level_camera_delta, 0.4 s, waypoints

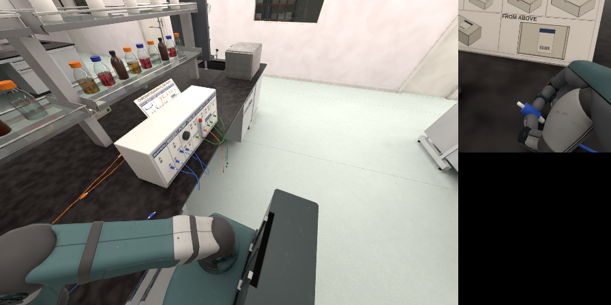R -650 736 -93, -25 77 -58, -91 1 40, 0, tips 18 35 106, 19 56 108, 7 45 63. Base. Head -66 46. Camera 1559, 0 72 70, 100 0 0

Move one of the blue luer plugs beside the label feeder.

R494514490500500501501t500498500i500502500m500499501 B500500500 E501500
